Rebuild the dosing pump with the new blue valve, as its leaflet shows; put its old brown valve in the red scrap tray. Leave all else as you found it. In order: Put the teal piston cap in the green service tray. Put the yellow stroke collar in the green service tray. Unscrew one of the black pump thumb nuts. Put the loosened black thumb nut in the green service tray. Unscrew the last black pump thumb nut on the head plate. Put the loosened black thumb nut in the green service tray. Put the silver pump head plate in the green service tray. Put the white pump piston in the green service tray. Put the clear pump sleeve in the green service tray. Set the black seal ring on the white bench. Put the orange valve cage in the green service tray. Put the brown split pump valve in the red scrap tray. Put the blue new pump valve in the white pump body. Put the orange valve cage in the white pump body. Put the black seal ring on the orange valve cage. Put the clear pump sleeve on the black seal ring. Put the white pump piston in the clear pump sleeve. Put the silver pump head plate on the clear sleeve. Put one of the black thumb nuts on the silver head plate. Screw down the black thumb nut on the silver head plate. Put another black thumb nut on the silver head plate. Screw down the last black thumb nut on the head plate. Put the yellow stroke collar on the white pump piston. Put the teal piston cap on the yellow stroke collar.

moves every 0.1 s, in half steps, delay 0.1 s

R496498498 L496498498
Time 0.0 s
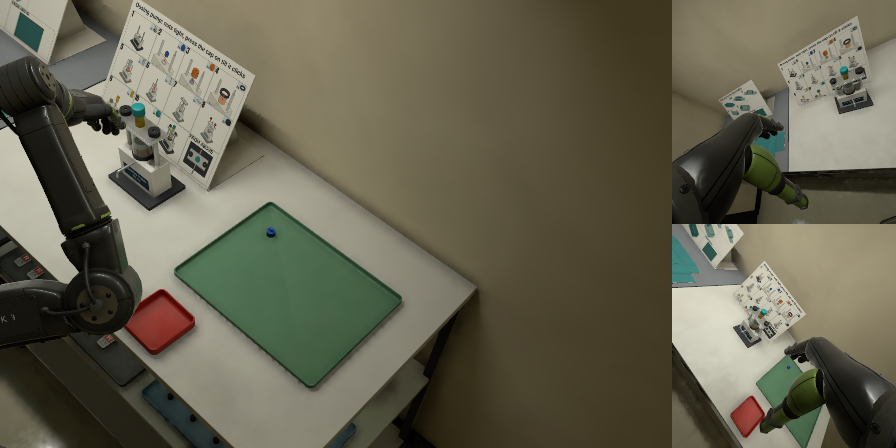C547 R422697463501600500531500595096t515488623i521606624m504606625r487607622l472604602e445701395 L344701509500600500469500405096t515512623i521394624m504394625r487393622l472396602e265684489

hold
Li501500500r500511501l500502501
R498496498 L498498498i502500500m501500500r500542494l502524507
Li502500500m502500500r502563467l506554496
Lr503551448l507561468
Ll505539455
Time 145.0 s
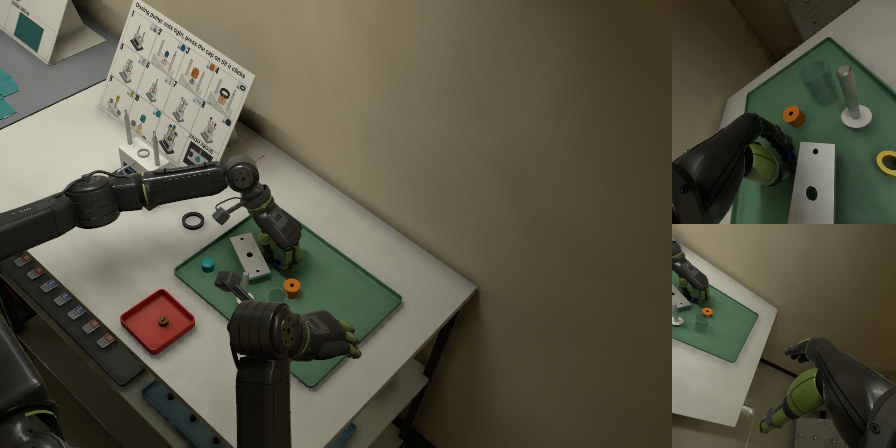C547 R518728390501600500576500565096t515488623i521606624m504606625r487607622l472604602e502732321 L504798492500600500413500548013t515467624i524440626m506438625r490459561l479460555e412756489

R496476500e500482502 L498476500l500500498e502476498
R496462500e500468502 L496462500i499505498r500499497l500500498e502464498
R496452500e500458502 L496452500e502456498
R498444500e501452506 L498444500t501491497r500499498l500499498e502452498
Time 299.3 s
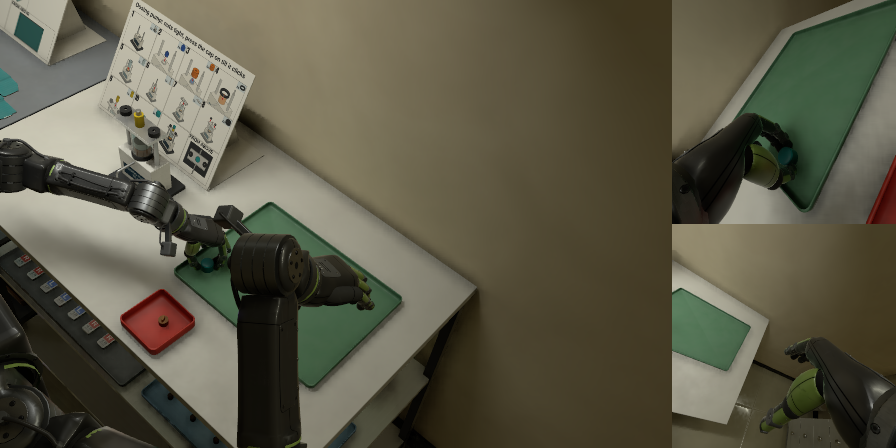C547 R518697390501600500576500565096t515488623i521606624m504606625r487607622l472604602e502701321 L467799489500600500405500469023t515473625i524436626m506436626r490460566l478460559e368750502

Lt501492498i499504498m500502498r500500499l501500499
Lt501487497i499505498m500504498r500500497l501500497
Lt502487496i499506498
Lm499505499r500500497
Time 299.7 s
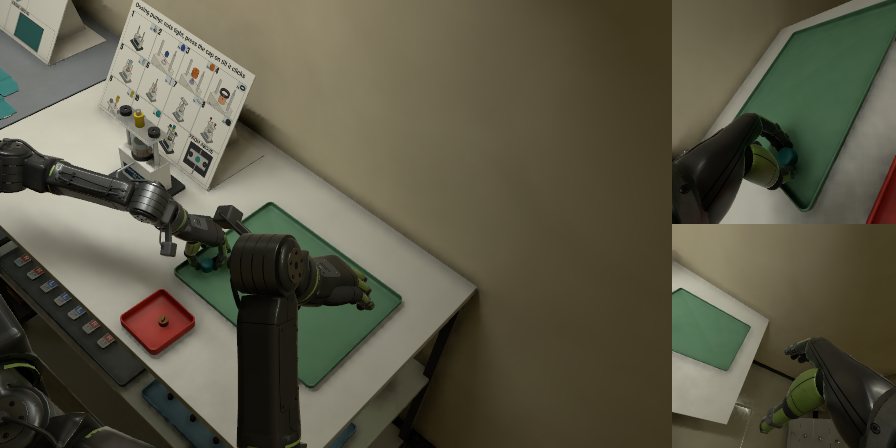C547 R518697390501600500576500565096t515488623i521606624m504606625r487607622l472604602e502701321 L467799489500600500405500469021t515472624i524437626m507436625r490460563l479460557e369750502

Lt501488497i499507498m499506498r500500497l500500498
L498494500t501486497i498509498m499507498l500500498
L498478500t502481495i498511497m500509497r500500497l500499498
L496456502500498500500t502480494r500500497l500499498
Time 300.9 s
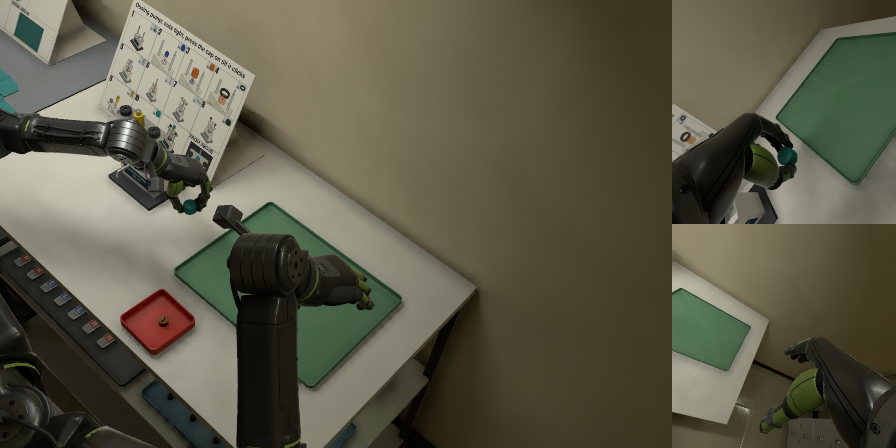C547 R518697390501600500576500565096t515488623i521606624m504606625r487607622l472604602e502701321 L453764508500600500413500450019t515471624i524438626m506437625r490458557l478458551e357732509

L451430569500484500500
L449436571500484500500e462462506
L445440574500484500500
L443444576500482500500
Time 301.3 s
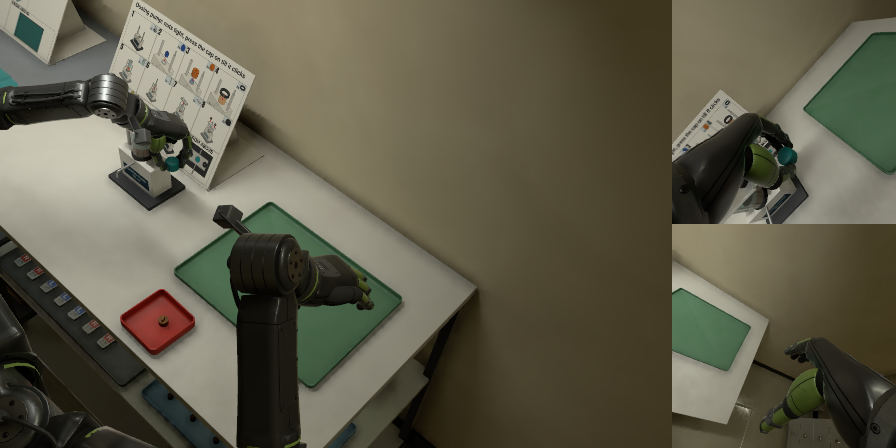C547 R518697390501600500576500565096t515488623i521606624m504606625r487607622l472604602e502701321 L444751522500600500419500441019t515471624i524438626m506437625r490458556l478458551e349725511

L441450578500482500500
L442454580500484500500
L442462580500484500500
L445470576502484500500
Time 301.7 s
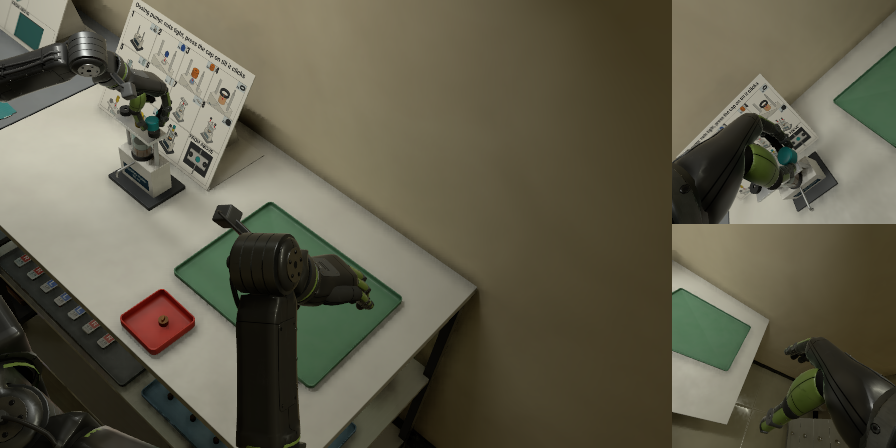C547 R518697391501600500576500565096t515488623i521606624m504606625r487607622l472604602e502701321 L430740542500600500428500430019t515471624i524438626m506437625r490458556l478458551e342720510

L461496552502486500500
L480520526500490500500
L491520509500494502500
hold
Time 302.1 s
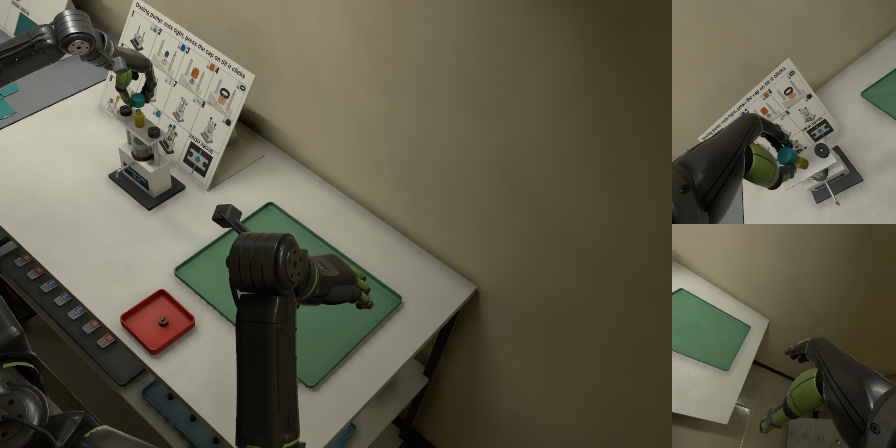C547 R518697391501600500576500565096t515488623i521606624m504606625r487607622l472604602e502701321 L424742550500600499434500425019t515471624i524438626m506437625r490458556l478458551e340720510

hold
hold
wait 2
L500498498
hold
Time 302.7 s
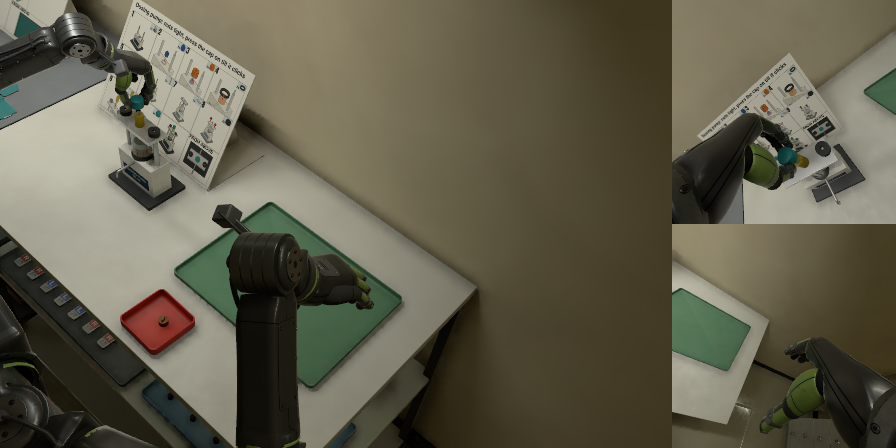C547 R518697391501600500576500565096t515488623i521606624m504606625r487607622l472604602e502701321 L425742550500600500434500425019t515471624i524438626m506437625r490458556l478458551e340720510

hold
L500498498
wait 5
L498504498
L498512496
L498514496
L498512498
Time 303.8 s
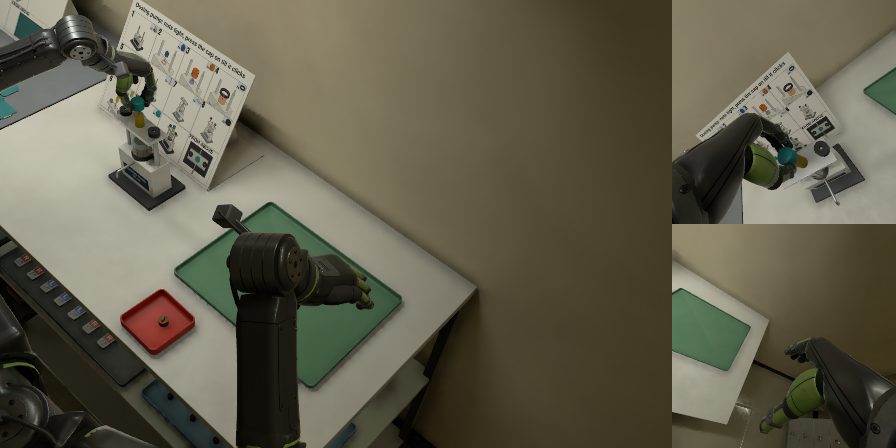C547 R518697391501600500576500565096t515488623i521606624m504606625r487607622l472604602e502701321 L424744550500600500434500425019t515471624i524438626m506437625r490458556l478458551e339721509

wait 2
L500498498
hold
Lt502476492i498513496m499512495
L498504498t504468487i497517494m499516493
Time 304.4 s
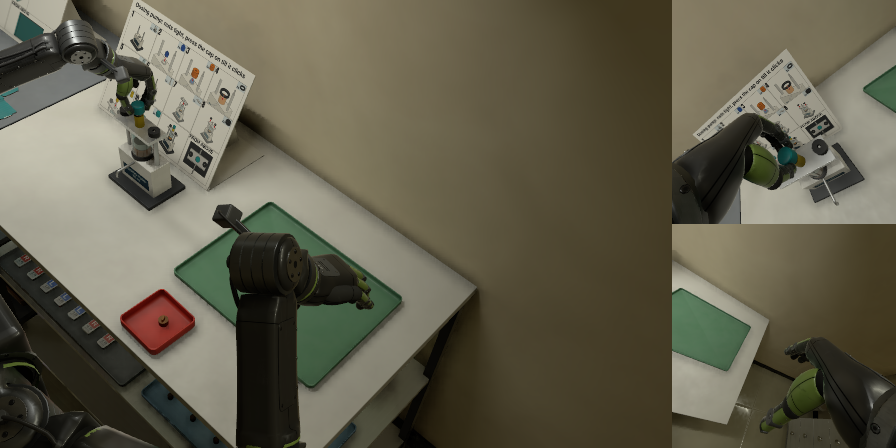C547 R518697391501600500576500565096t515488623i521606624m504606625r487607622l472604602e502701321 L425745550500600500434500425019t515471624i524438626m506437625r490458556l478458551e339721509

L498508498t504467486i497518493m499516492
L498510498t504466486m500516492
L500510498t504467486
L498512498
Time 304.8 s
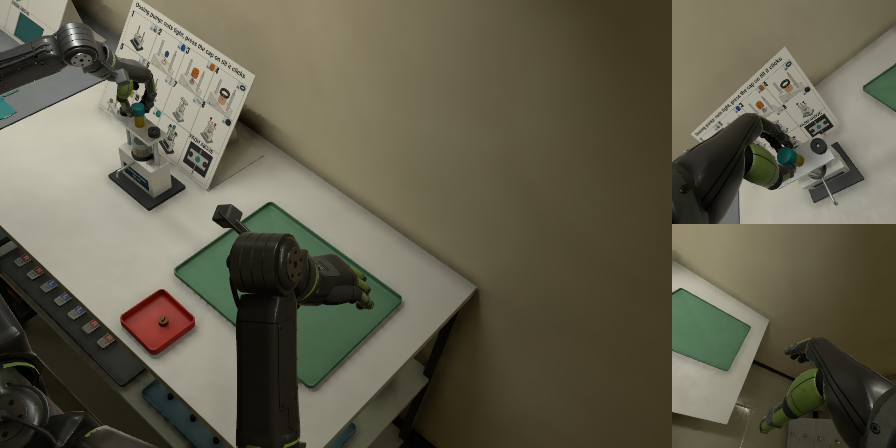C547 R518697391501600500576500565096t515488623i521606624m504606625r487607622l472604602e502701321 L425747550500600500434500425018t514471624i524439625m506437625r490458556l478458551e338722509

L498516498
hold
hold
hold
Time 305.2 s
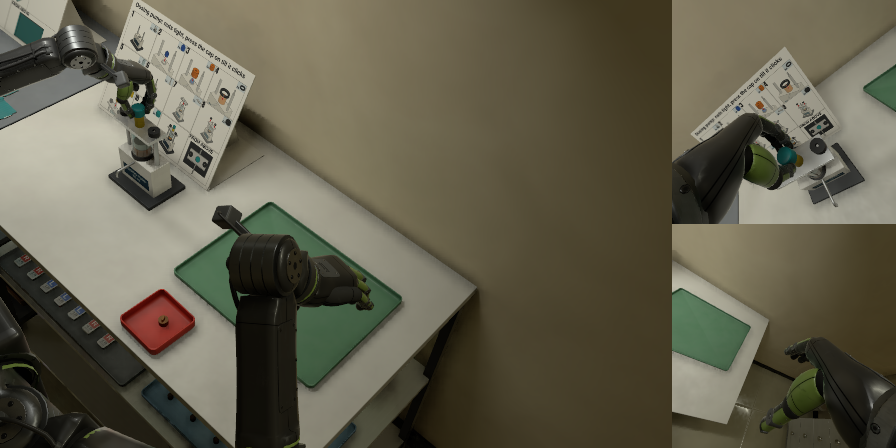C547 R518697390501600500576500565096t515488623i521606624m504606625r487607622l472604602e502701321 L425748550500600501434501425018t514471624i525439625m507437625r490458556l478458551e338722509

L498500498
L498484498
L498468498
L498454498
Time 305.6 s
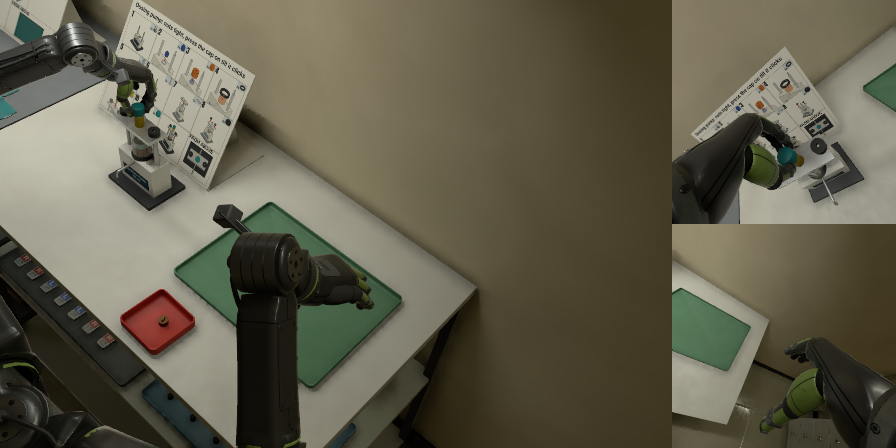C547 R518697391501600499576500565096t515488623i521606624m504606625r487607622l472604602e502701321 L425745550500600500434500425018t514471624i525439625m507437625r490458556l478458551e339721509

L498458496e506482503
L498468496
L498478498
L500484500
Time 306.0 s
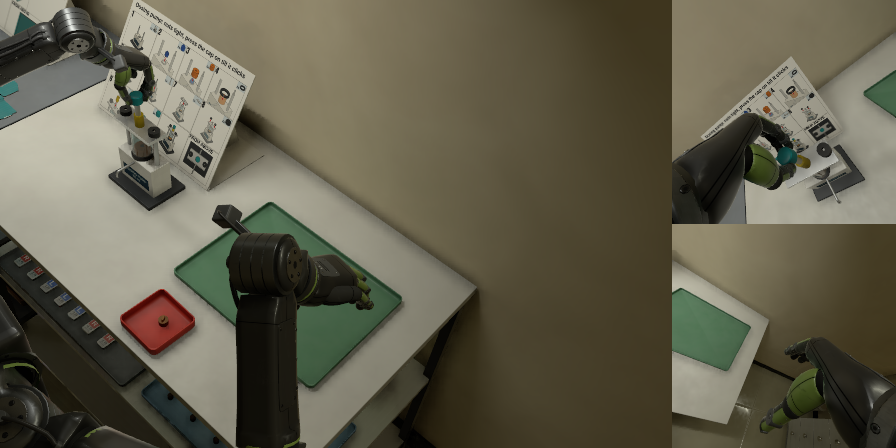C547 R518697390501600500576500565096t515488623i521606624m504606625r487607622l472604602e502701321 L424738550499600500434500425018t514471624i525439625m507437625r490458556l478458551e340719510

hold
hold
hold
L500502496
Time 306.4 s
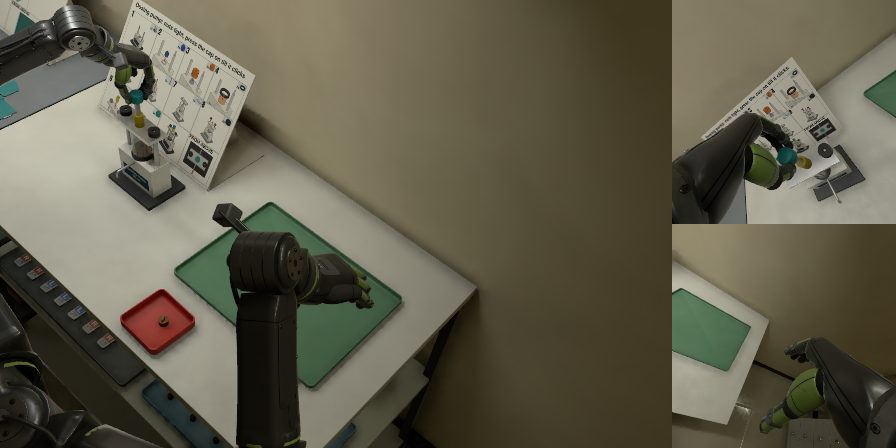C547 R518697391501600500576500565096t515488623i521606624m504606625r487607622l472604602e502701321 L424738550499600500434499425018t514471624i525439625m507437625r490458556l478458551e340719510

L500516498
L498530498t505466486m499516493
L498536498
L498530498
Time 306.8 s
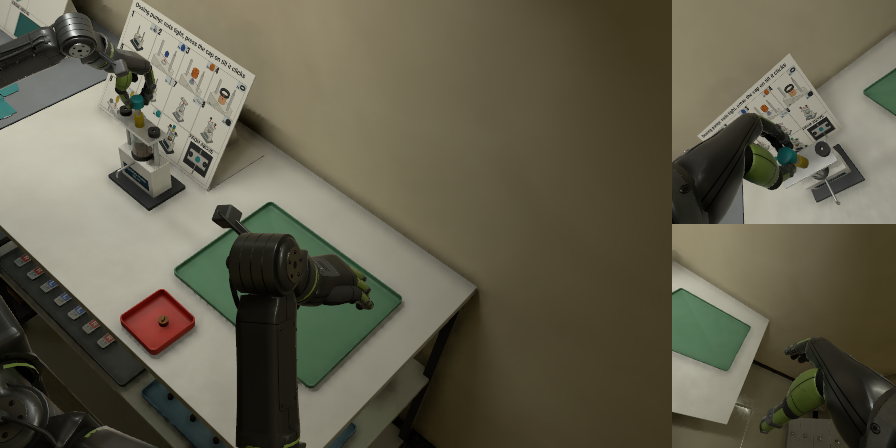C547 R518697390501600500576500565096t515488623i521606624m504606625r487607622l472604602e502701321 L424744550500600500434500425018t514471624i525439625m507437625r490458556l478458551e339720509

L500520498
L500508498
hold
hold
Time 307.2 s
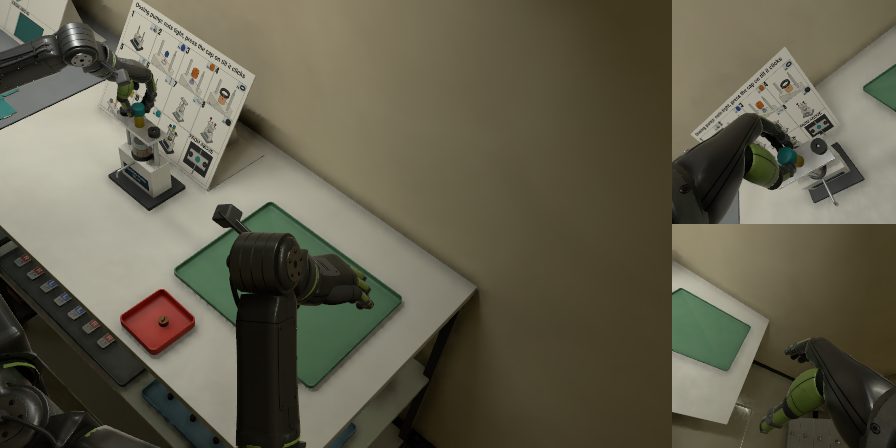C547 R518697391501600500576500565096t515488623i521606624m504606625r487607622l472604602e502701321 L425747550500600500434500425018t514471624i525439625m507437625r490458556l478458551e338721509

L498498498t503482495i498509498m499509497
Lt499500500i500501500m500501500
Lt500502500i500498500m500498500
Lt500503499i500496499m500496499
Lt500508499i500489499m500489499r500501502l500501501
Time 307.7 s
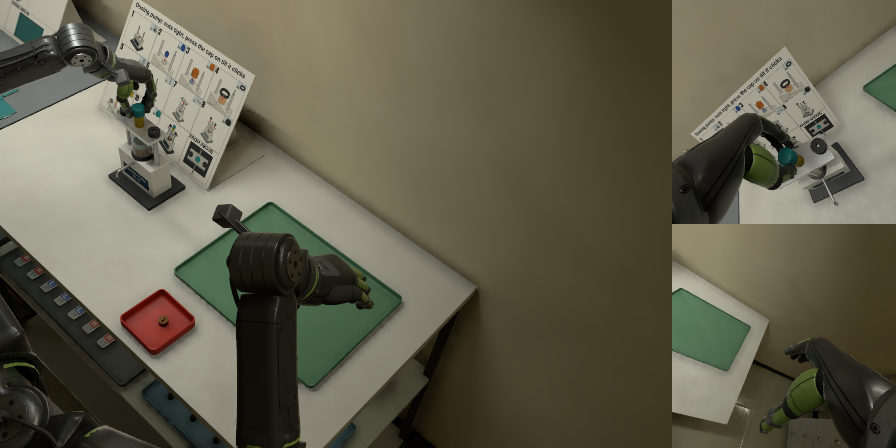C547 R518697391501600500576500565096t515488623i521606624m504606625r487607622l472604602e502701321 L424747550500600500434500425023t514474625i525437626m507435625r490458556l478458551e338721509

Lt501517499i499480499m500481499r500503503l501502505
Lt501512500i499485500m500487500r500502506l500502503
Li499493500m500494500r500501504l501502505
Lt500500501m500501501r500500503l500501504
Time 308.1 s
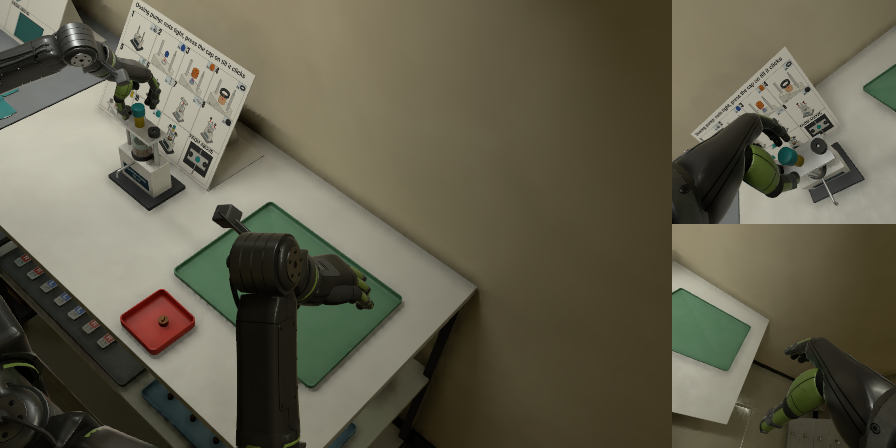C547 R518697391501600500576500565096t515488623i521606624m504606625r487607622l472604602e502701321 L424747550500600500434500425054t515487624i524419625m507419624r490460561l478460555e338721509

Lr500500502l501501504
Li500501500r500500502
Lr500500502
L498496498r500500502l500500501
L498494498
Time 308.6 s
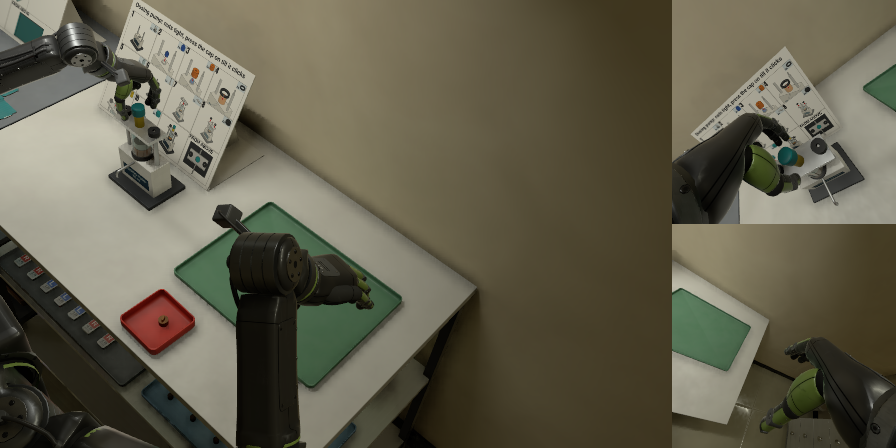C547 R518697391501600500576500565096t515488623i521606624m504606625r487607622l472604602e502701321 L424747550500600500434500425052t515487625i524420625m507420625r490460565l479461559e338721509

L500486498
L500472498r500500501
L498456496
L495444494
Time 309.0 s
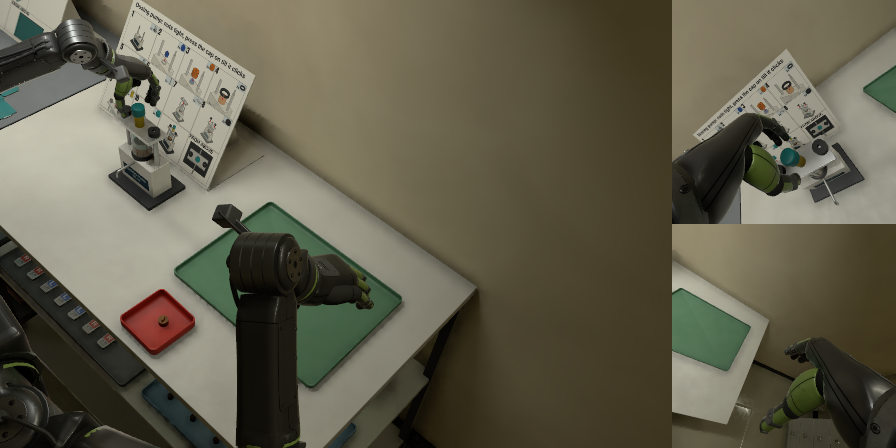C547 R518697391501600500576500565096t515488623i521606624m504606625r487607622l472604602e502701321 L424741550500600500434500425052t515487625i524420625m507420625r490460566l478461560e339720510

L491438489
L480440476
L468448463
L459460454
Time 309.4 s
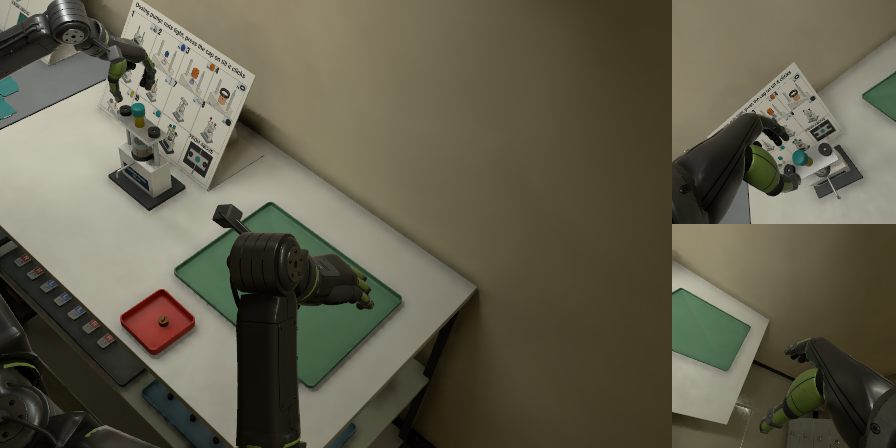C547 R518697391501600500576500565096t515488623i521606624m504606625r487607622l472604602e502701321 L421729545500600500434500425052t515487625i524420625m507420625r490460566l478461560e338716510

L459470456
L468480465
L482488478
L493494491
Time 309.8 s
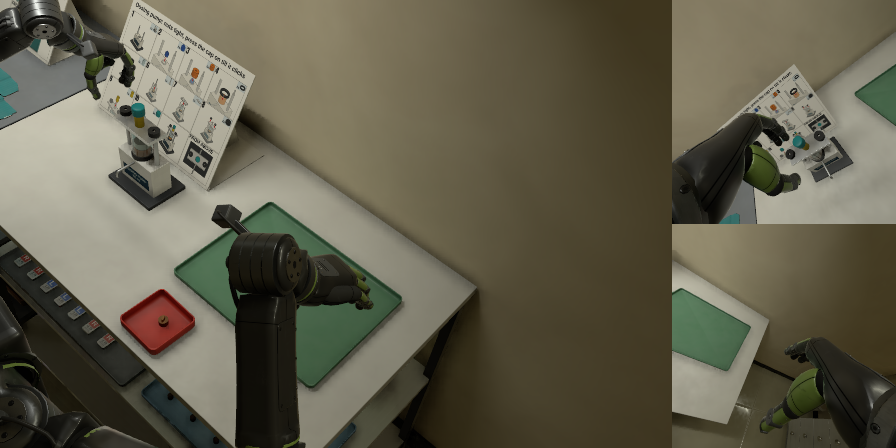C547 R518697390501600500576500565096t515488623i521606624m504606625r487607622l472604602e502701321 L414725538500600500434500425052t515487625i524420625m507420625r490460566l478461560e332715508

hold
L500498498
hold
hold
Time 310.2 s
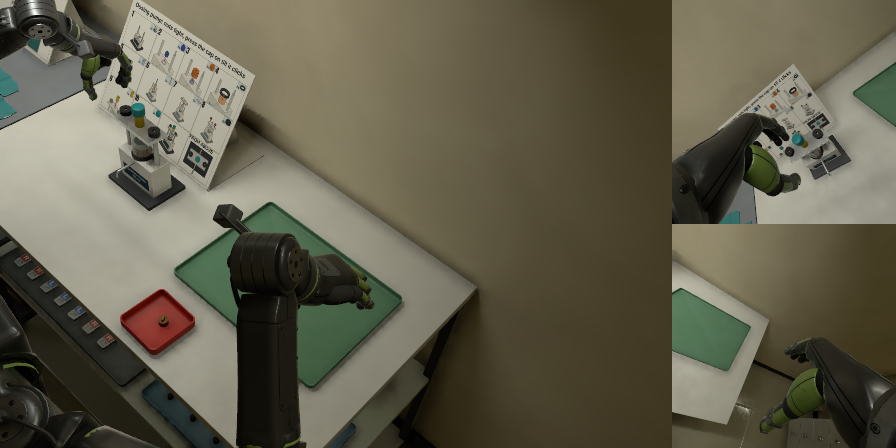C547 R518697391501600500576500565096t515488623i521606624m504606625r487607622l472604602e502701321 L414724538500600500434500425052t515487625i524420625m507420625r490460566l478461560e332715508

hold
hold
hold
hold
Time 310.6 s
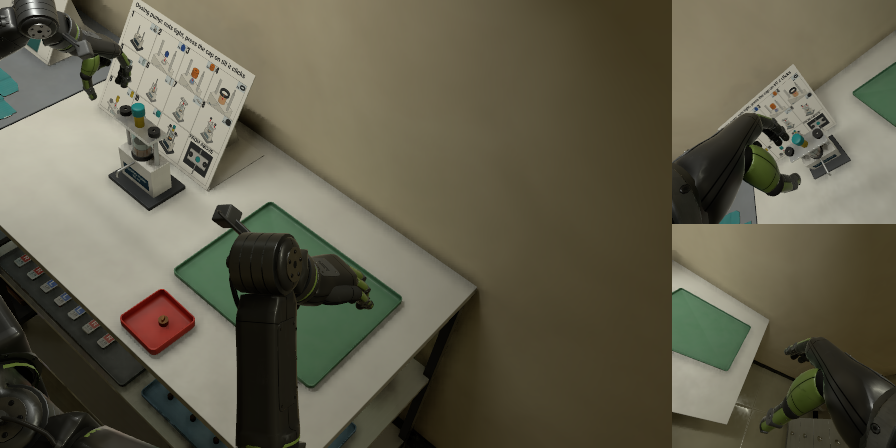C547 R518697391501600500576500565096t515488623i521606624m504606625r487607622l472604602e502701321 L414724538500600500434500425052t515487625i524420625m507420625r490460566l478461560e332715508

hold
hold
hold
hold
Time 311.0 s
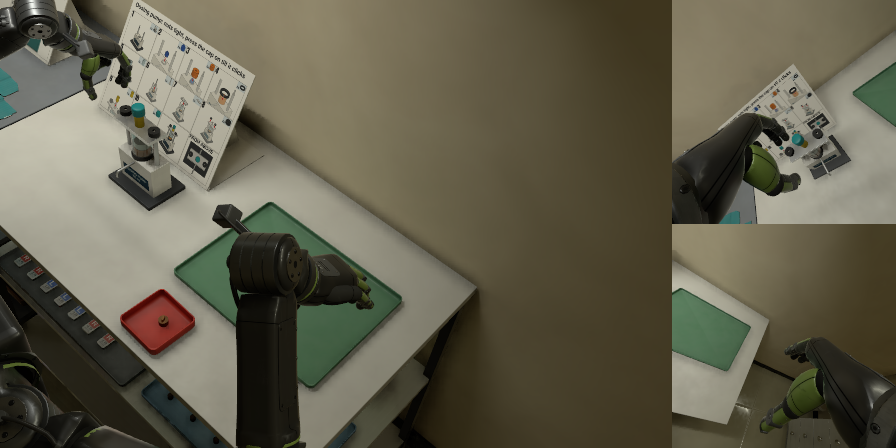C547 R518697391501600500576500565096t515488623i521606624m504606625r487607622l472604602e502701321 L414724538500600500434500425052t515487625i524420625m507420625r490460566l478461560e332715508

hold
hold
hold
hold
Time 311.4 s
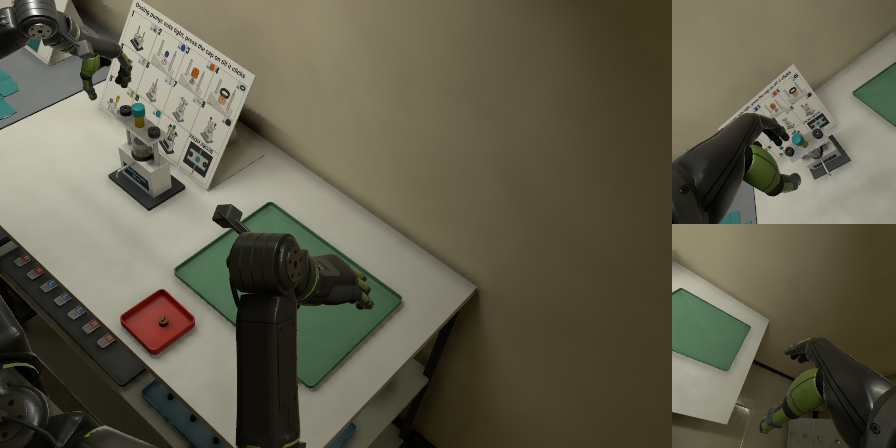C547 R518697391501600500576500565096t515488623i521606624m504606625r487607622l472604602e502701321 L414724538500600500434500425052t515487625i524420625m507420625r490460566l478461560e332715508

done
